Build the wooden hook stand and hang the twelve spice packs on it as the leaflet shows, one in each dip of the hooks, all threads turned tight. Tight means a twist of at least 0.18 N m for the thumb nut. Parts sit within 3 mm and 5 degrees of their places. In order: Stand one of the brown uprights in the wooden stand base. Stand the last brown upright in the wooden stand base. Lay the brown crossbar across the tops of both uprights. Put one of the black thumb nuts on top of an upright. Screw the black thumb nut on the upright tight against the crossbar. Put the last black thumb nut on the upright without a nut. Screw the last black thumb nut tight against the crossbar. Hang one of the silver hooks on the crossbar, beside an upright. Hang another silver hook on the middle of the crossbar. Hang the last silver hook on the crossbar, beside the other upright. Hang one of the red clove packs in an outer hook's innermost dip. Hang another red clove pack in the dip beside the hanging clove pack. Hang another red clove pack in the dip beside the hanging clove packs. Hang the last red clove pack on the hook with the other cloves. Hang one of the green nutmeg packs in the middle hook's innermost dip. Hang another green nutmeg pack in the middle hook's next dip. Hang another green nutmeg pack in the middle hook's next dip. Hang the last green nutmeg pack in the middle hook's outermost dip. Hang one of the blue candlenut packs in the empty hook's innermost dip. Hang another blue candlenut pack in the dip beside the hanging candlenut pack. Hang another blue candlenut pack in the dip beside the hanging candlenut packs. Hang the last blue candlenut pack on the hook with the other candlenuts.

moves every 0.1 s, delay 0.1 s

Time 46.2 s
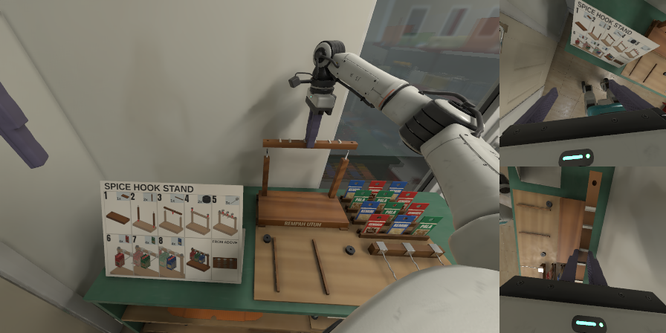C536 R553581389500600500506500600021e585538326 L424533286500600500587500549128e405484216 E470536

hold
hold
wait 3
R500503500
R500506500
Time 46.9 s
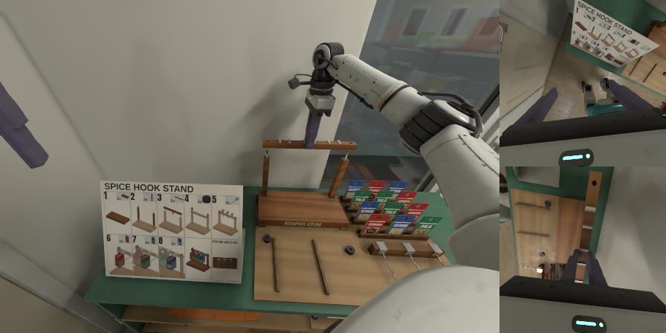C536 R553582390500600500506500600021e585538326 L424533286500600500587500549128e405484216 E470536

R500509500
R500511500
R500514500
R500518500
